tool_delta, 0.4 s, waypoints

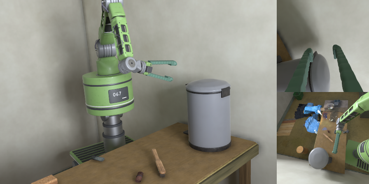R 167 291 1699, 76 25 60, 30 -95 1, 71. Camera 739, -2 23 97, 100 8 0

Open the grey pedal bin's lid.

R480427570472504502500
